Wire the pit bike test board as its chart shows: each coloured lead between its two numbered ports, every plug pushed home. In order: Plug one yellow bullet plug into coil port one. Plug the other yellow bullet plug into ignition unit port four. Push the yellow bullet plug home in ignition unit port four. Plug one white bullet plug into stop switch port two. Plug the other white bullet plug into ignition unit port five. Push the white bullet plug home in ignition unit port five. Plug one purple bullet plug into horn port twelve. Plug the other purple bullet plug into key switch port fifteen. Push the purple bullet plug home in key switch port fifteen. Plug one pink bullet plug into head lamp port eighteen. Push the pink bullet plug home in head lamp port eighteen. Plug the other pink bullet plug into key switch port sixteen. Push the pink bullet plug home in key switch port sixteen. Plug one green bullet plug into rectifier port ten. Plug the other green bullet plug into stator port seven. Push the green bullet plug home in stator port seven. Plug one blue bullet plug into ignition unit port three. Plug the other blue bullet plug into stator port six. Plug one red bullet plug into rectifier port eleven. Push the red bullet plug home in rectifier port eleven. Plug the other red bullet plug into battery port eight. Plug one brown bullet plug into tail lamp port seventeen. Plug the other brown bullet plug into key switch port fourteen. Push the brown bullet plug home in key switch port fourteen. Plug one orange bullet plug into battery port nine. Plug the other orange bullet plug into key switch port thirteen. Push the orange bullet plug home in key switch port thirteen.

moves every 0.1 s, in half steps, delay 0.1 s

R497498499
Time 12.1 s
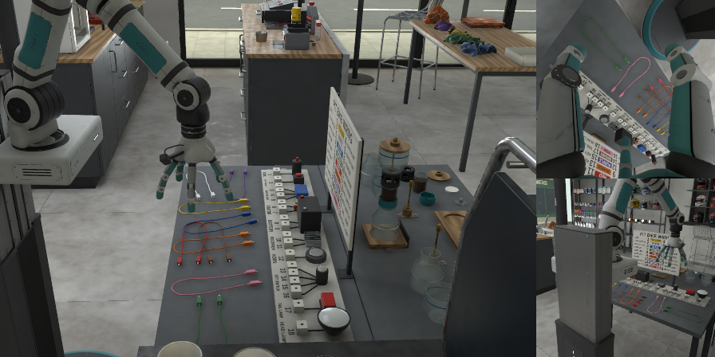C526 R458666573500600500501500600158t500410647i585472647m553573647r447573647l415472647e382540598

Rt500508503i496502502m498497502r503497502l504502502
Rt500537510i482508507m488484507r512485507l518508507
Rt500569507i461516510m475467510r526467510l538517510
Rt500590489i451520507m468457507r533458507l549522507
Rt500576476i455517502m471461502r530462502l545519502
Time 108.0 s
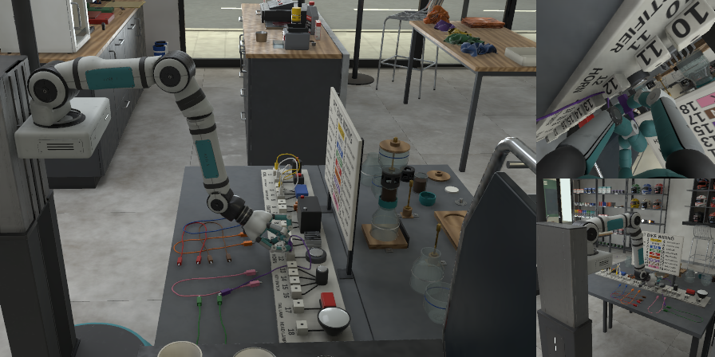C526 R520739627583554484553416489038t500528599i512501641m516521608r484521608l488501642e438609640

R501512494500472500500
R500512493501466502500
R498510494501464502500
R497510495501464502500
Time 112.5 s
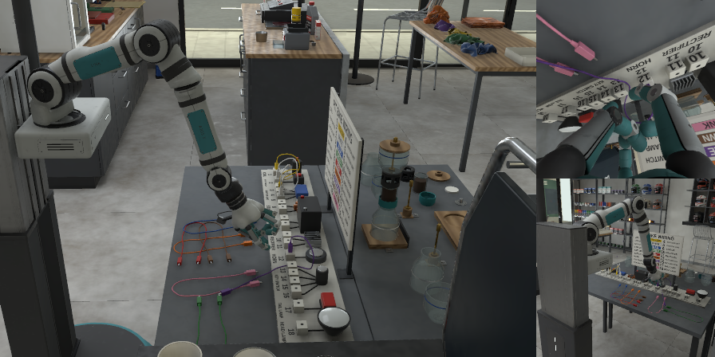C526 R503730616552585494584451524038t500528600i520494647m516521608r484521608l481493646e429585630

R474494460480486549500
R476496461483486550500
R475500462485486550500
R474504460485488550500
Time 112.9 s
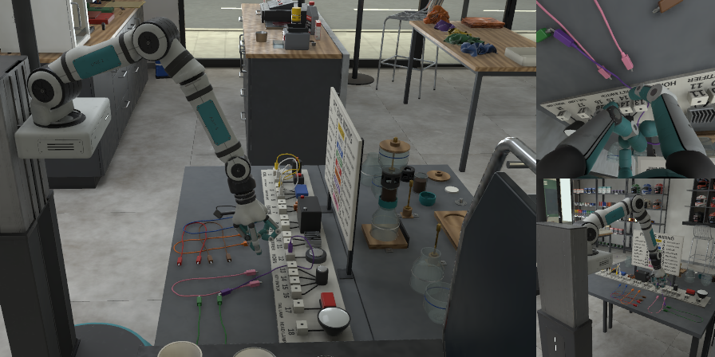C526 R497730607520597485591487539038t500528599i520494647m516521608r484521608l481493646e429585630

R474508460487490552500
R474514460489492553500
R473522463493494548500
R476528468496496541500
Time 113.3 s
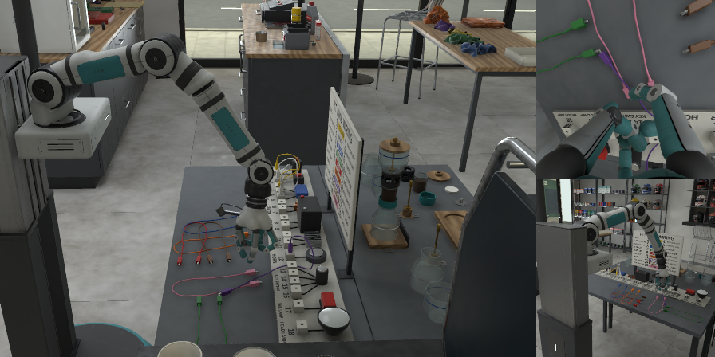C526 R491732598484596476585525546038t500528600i520494647m516521608r484521608l481493646e433596629

R481530474497496531500
R486526483497498524500
R491518489498500516500
R496510493500500507500
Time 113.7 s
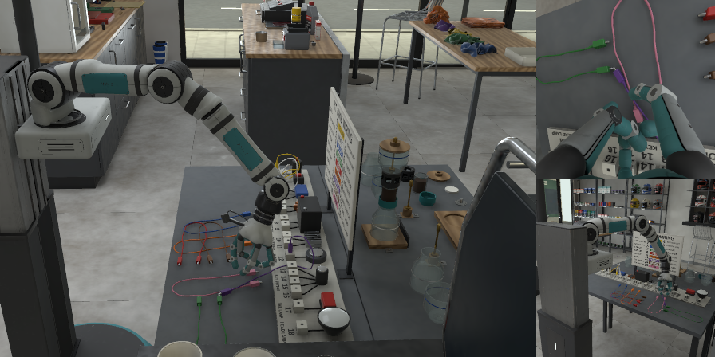C526 R486738592461588473575547547038t500528599i520494647m516521608r484521608l481493646e437614627

R497504495499500503500
hold
R498498501
hold
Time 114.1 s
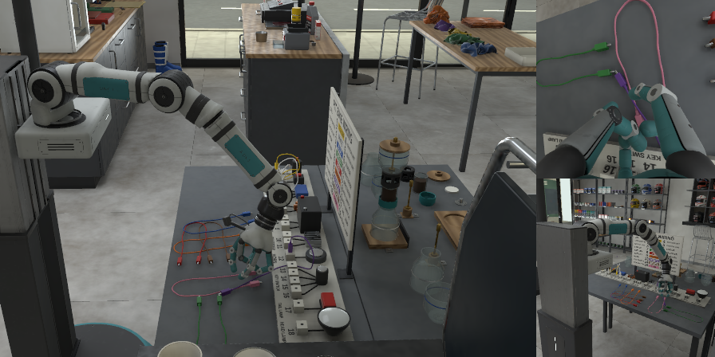C526 R485740591458587473573550547038t500528600i520494647m516521608r484521608l481493646e437618627

hold
hold
R489506495
R480514487
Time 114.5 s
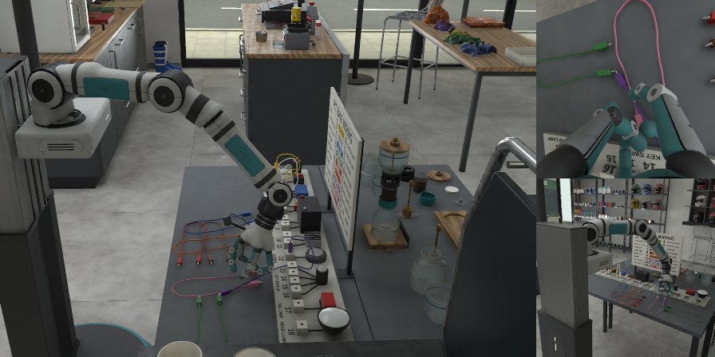C526 R485740591458587473573550547038t500528599i520494647m516521608r484521608l481493646e437618627

R469526482
R465534480
R472534483
R482532491
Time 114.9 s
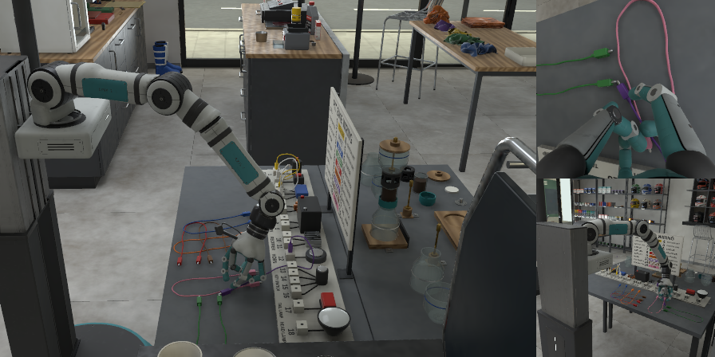C526 R479746587458587473573550547038t500528600i520494647m516521608r484521608l481493646e436619625

R491524497
R496514498
hold
hold
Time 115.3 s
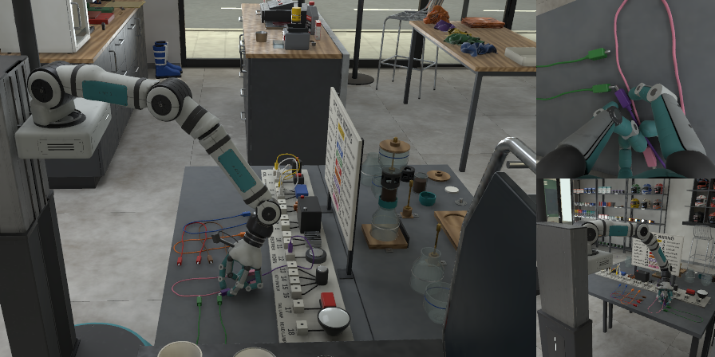C526 R478751586458587473573550547038t500528599i520494647m516521608r484521608l481493646e436623623

R498498501
hold
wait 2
Ri493502499l507503498
Ri488504493l512504493
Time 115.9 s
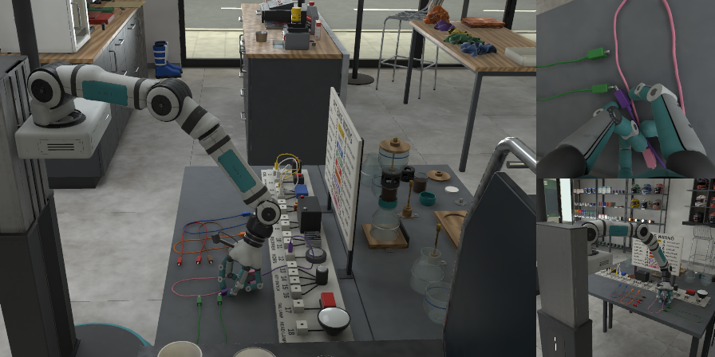C526 R478751586458587473573550547038t500528600i520494647m516521608r484521608l481493646e436623623

Ri488504493l512504493
Ri488504493l512504493
Ri488502492l512503492
Ri487500492l512502492
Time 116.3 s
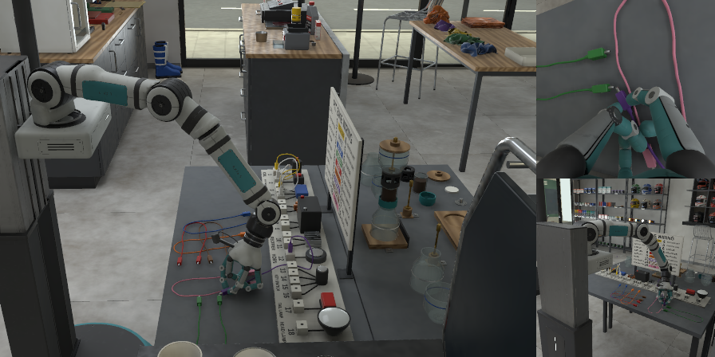C526 R478751586458587473573550547038t500528599i513498643m516521608r484521608l488497643e436623623

Rl511501493
Ri488500493l511500493
hold
hold
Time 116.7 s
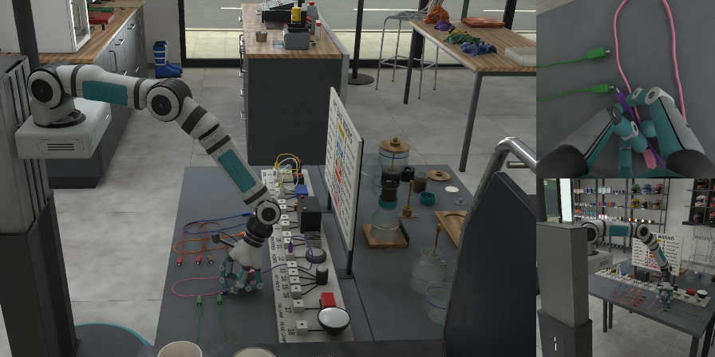C526 R478751586458587473573550547038t500528600i512498643m516521608r484521608l488498642e436623623

R497480499499500498500
R497464499498500497500
R498452501496498491500
R499446503493496483500
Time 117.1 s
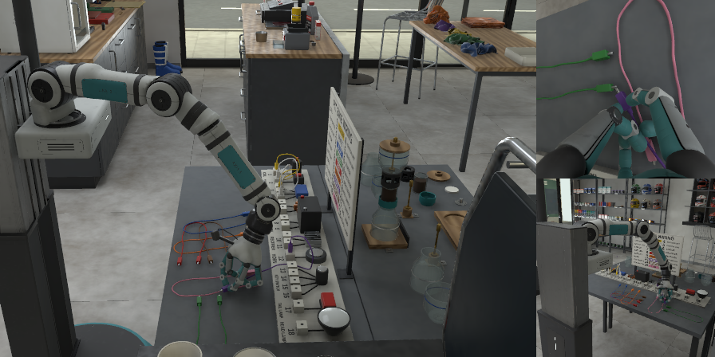C526 R478747586459587473574549546038t500528599i512498643m516521608r484521608l488498642e436618624

R502438503492496474500
R505434504492496467500
R512432504496498457500
R519430504501500451500
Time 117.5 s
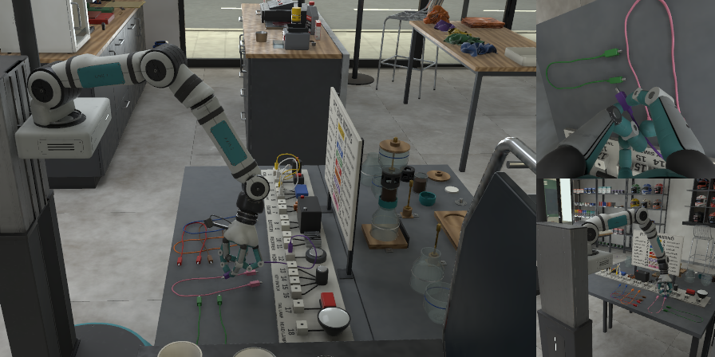C526 R479735587477592467580537546038t500528599i512498643m516521608r484521608l488498642e433597625

R523432502505502446500
R524436501511502445500
R528450503516502451500
R530464502517504457500
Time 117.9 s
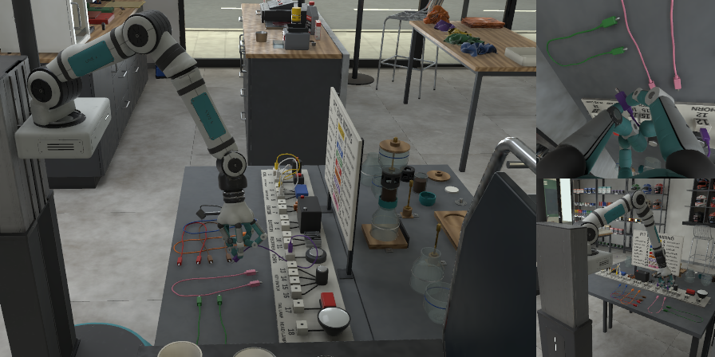C526 R486719588519594472589496546038t500528600i512498643m516521608r484521608l488498642e421574624

R534476501520504461500
R544496502527504458500
R553516501534502454500
R559526499541500454500
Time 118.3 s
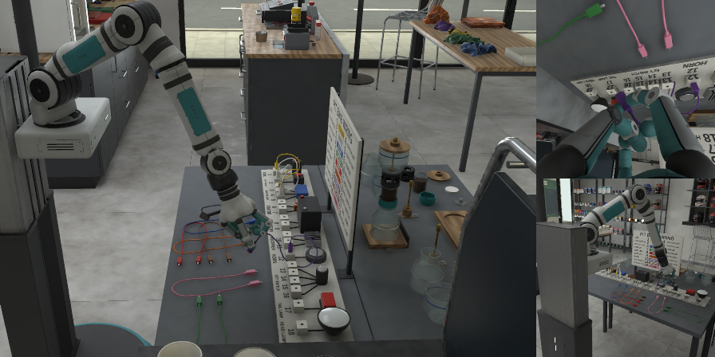C526 R495715589543589484585466541038t500528599i512498643m516521608r484521608l488498642e419573620

R563528497545500456500
R565530497546496457500
R564530499543492460500
R554526498532492469500
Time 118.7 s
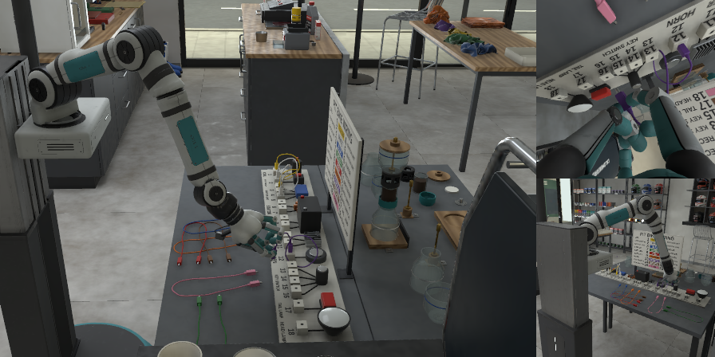C526 R510721589569571511568430524038t500528600i512498643m516521608r484521608l488498642e422588608

R542520498522492478500
R529512500510494486500
R517508501500498493500
R508502502498500497500
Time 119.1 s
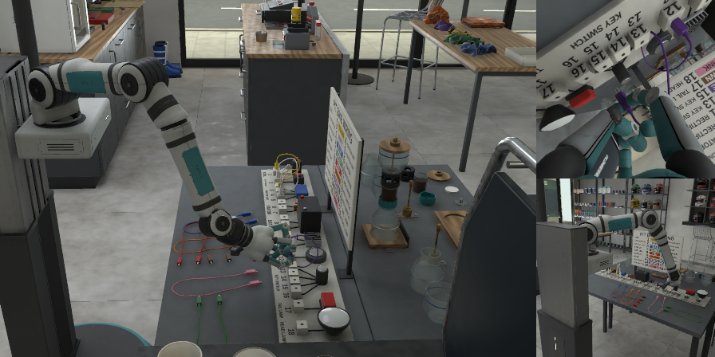C526 R521725590579555527553417513038t500528599i512498643m516521608r484521608l488498642e425605603

R503500501
hold
hold
hold
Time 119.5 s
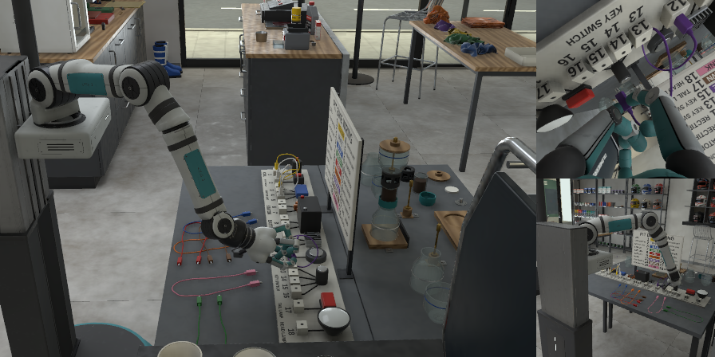C526 R522726590580555526553416514038t500528600i512498643m516521608r484521608l488498642e425606603

hold
R498498504
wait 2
R498500501501500497500
R502520499503500493500
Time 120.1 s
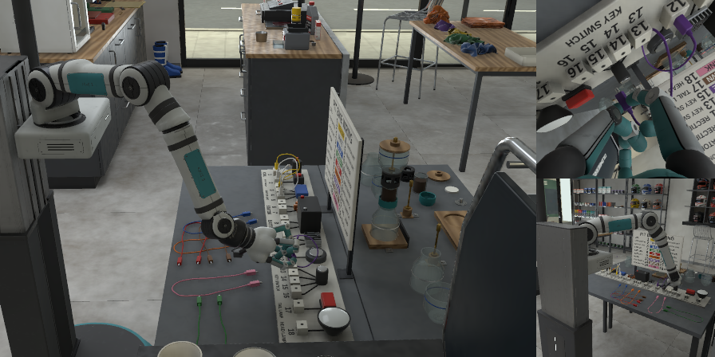C526 R522726590580555526553416514038t500528599i512498643m516521608r484521608l488498642e425606603

R505542497503500491500
R504544499502500492500
R501534502
R498522501
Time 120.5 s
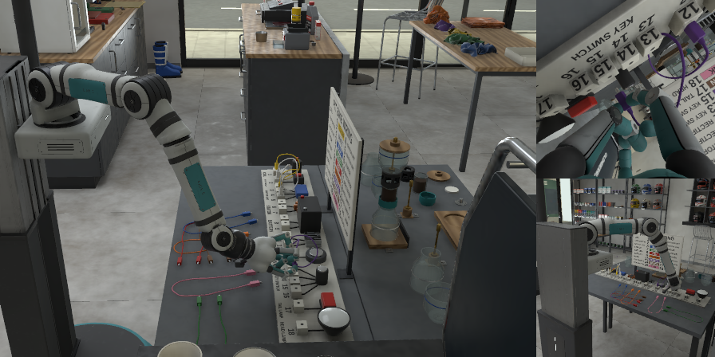C526 R523734590582550527548413513038t500528600i512498643m516521608r484521608l488498642e426617601

R497518502
R498514501
R497514502
R498512501
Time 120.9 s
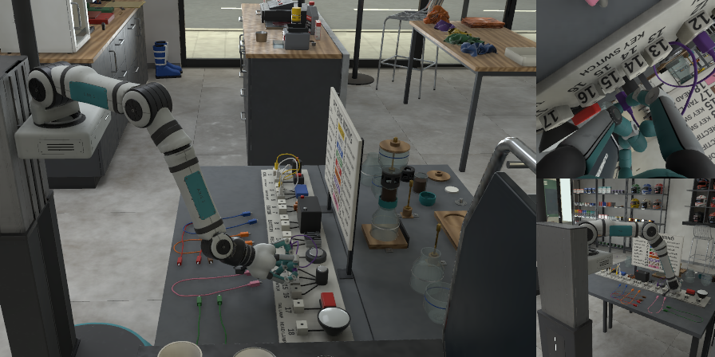C526 R523738590583549527548413512038t500528599i512498643m516521608r484521608l489498642e426620601

R498510501
R498508501
hold
hold
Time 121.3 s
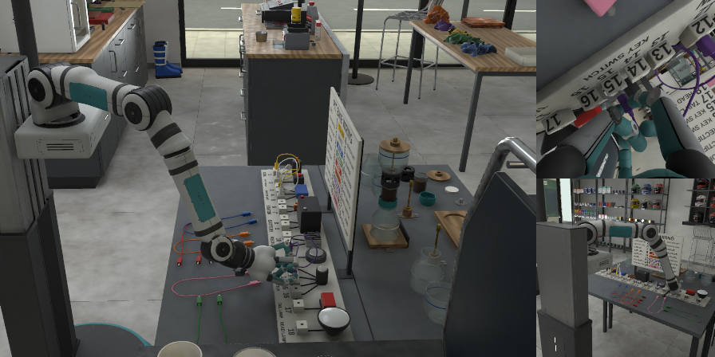C526 R523739590583549527548413512038t500528600i512501642m516521608r484521608l489501641e426622601

hold
R499504506
R500504507498502501500
R498508508498512501500
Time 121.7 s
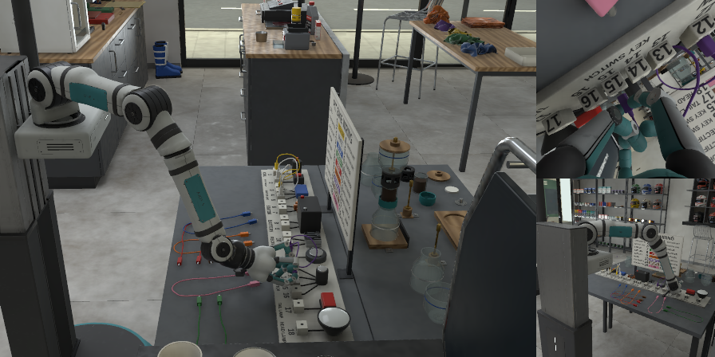C526 R523739590583549527548413512038t500528599i512501642m516521608r484521608l489501641e426622601

R497510507500526500500
R497512507501532502500
R498512508501534502500
R497512509500536500500
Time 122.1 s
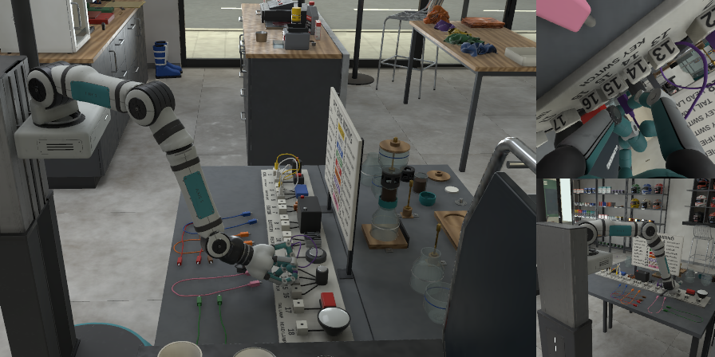C526 R523740590586549514549413505038t500528600i512502641m516521608r484521608l489502640e428619605

R498508508500538500500
R497502507498536501500
R496502505498530501500
R495504503501512502500
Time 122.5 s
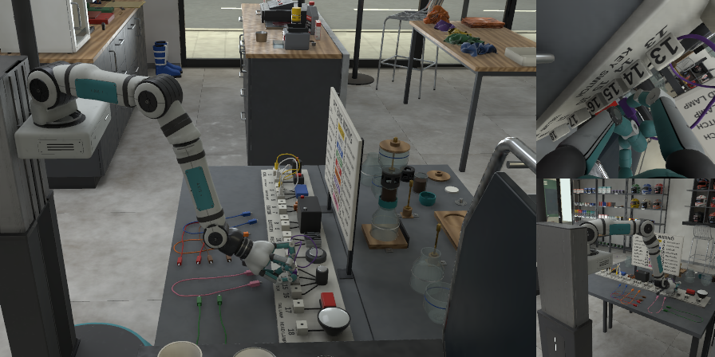C526 R523741591587549491549413492038t500528599i512500642m516521608r484521608l488502641e432617613

R494504499501492502500
R495504496500476500500
R497506495500466500500
R498506494500460500500
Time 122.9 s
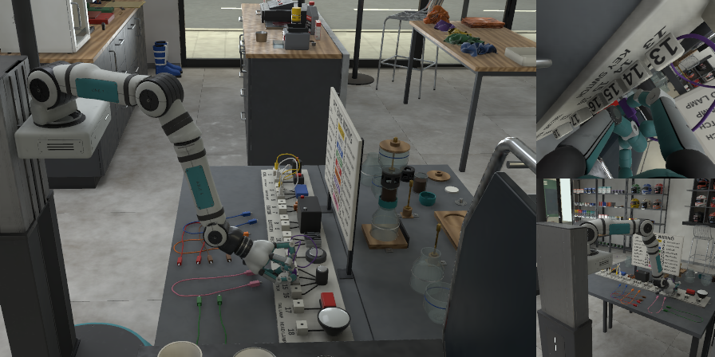C526 R523741591587549493549413493038t500528599i512500642m516521608r484521608l488502641e431617612

R498506494501460502500
R497508495501460502500
R498510497498464501500
R496510498498482501500
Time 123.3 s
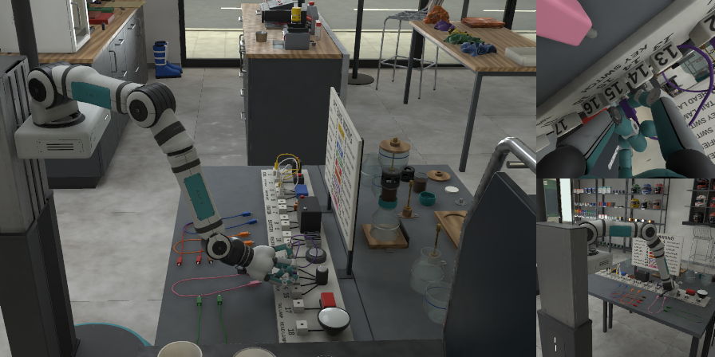C526 R523742590585549519549413508038t500528600i512501642m516521608r484521608l489502640e427622604

R497510502501502502500
R496504505501516502500
R497498507501524502500
R499496506500526500500
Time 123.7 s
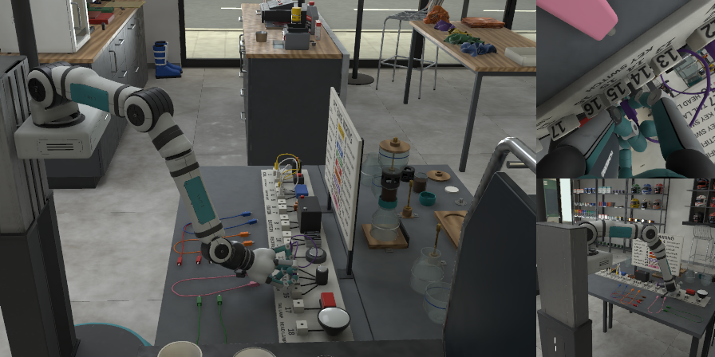C526 R523742590585549521549413509038t500528599i513502642m516521608r484521608l489503640e427623603

R496494505500524500500
R496494505500516500500
hold
R497498499
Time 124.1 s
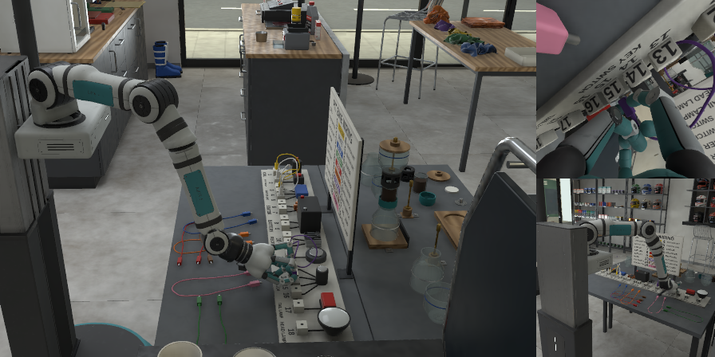C526 R523741591587549507549413501038t500528600i512499642m516521608r484521608l488501641e429618607

hold
Ri506498500l494498500
Ri505497500l495497500
Ri505497500l495496500
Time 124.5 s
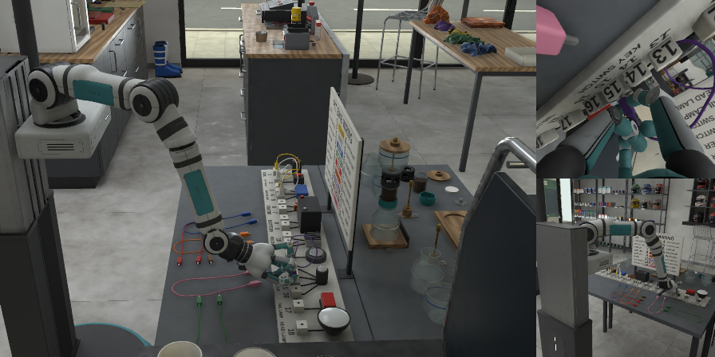C526 R523741591587549507549413501038t500528599i513499642m516521608r484521608l488500641e429618607

R498498501i506497500l494496500
Ri504498502l496497503
Ri499499502l501499502
Ri496500501l505500501
